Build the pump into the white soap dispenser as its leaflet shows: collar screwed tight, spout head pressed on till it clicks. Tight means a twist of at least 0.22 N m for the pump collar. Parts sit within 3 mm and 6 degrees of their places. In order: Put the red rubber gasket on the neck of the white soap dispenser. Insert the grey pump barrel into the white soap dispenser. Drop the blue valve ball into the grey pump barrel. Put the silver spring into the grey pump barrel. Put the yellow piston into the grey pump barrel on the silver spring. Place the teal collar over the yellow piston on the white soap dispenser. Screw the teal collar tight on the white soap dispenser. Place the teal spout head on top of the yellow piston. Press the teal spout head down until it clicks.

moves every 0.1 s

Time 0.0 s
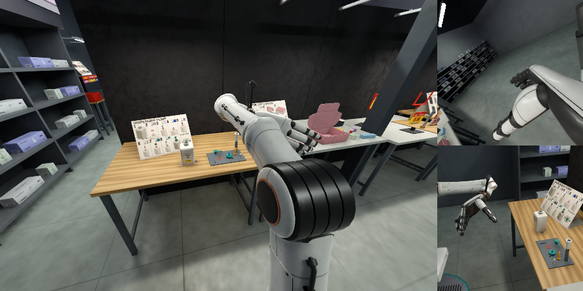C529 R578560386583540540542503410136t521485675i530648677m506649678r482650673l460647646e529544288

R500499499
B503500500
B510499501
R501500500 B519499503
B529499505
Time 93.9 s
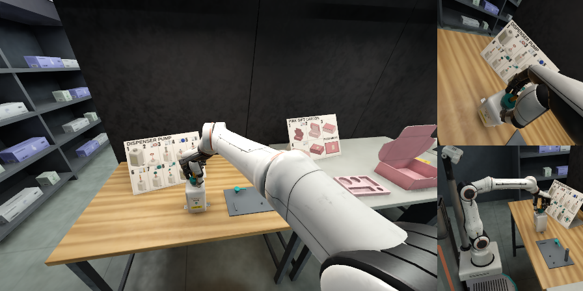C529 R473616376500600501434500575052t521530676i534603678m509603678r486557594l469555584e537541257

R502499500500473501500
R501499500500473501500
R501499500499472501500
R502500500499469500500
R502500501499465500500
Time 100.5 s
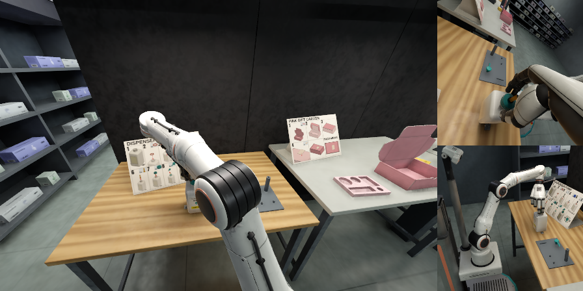C529 R473616377501600500597499477052t521530676i534603678m509603678r486558587l470555580e504554299

R501499499500480500500r500499506l500501504
R500498499500470500500l501500502
R500497498501464500500r500500502l501500502
R500498498501460500500r500500501
R500498498501456500500
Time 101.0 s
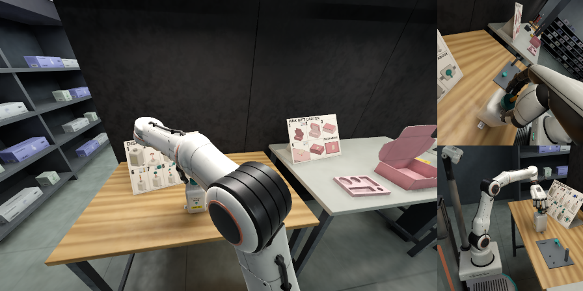C529 R473617377501600499595499532052t521529676i534603677m509603678r486557593l470555585e513547286

R500497498502453500500
R500497497502452501500
R500497497501452501500
R501498497501453501500
R502498497502457501500
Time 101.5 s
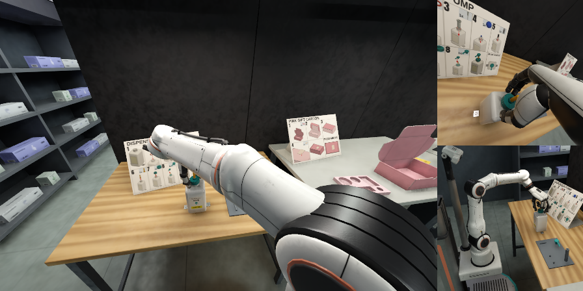C529 R472617377501600499535500594053t521529676i534603677m509603678r486557594l470555585e532541266

R502498498502461502500
R502498499501467502500
R503498499501471501500
R503498499501474501500
R502498499501475501500
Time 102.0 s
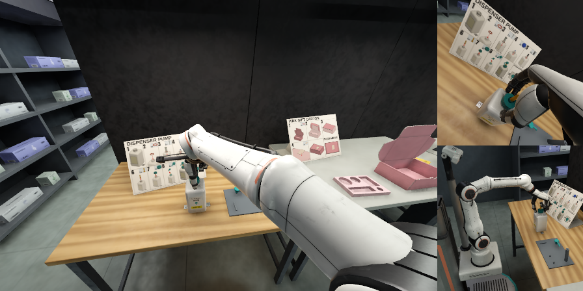C529 R472616376501600500474500597053t521529676i534603677m509603678r486557594l470555585e538541256

R502499500501475501500
R502499500500476501500
R502499500500476501500
R502499500500475501500
R502499500500474501500
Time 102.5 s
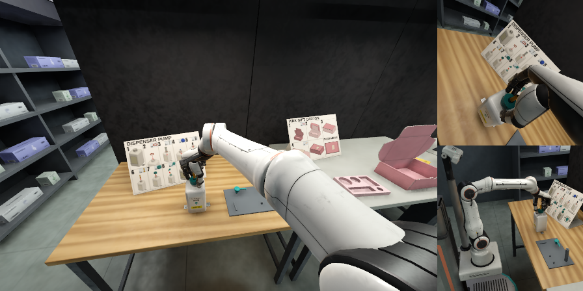C529 R473616376500600501437500577053t521529676i534603677m509603678r486557594l470555585e536541258

R502499500500474501500
R502500500499474501500
R502500500499470501500
R501500500499466500500
R502499500499464500500
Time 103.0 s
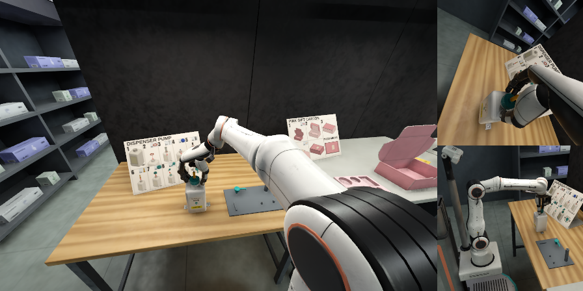C529 R473616376499600501406499535053t521529676i534603677m509603678r486557594l470555585e532541271

R502500501498461500500
R502500501498460500500
R501500501498473500500
R501500500498490500500
hold
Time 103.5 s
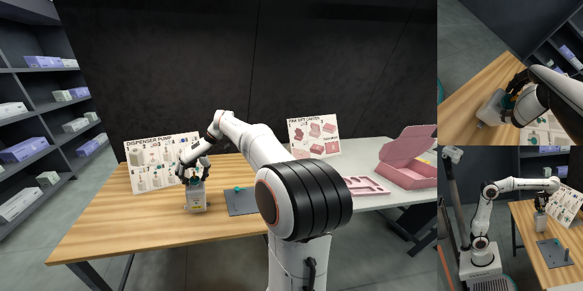C529 R474616376499600500403499476053t521529676i534603677m509603678r486557594l470555585e529545288

hold
Rt500502500m500498500
R500499499t500508500i500494500m500493500
Rt500512500i500490500m500489500
Rt500511500i500489500m500490500
